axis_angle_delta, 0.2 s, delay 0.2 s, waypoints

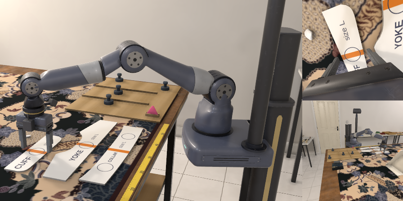R 705 181 26, 0 0 -100, -96 29 0, 88. Base. Camera 381 1291 614, -5 -94 -35, -100 4 4

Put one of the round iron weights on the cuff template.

position: -2.2 -5.9 5.0; rotation: -0.10 0.99 -0.13 0.1; gripper: 4.9
base: 0.0 0.1 0.0
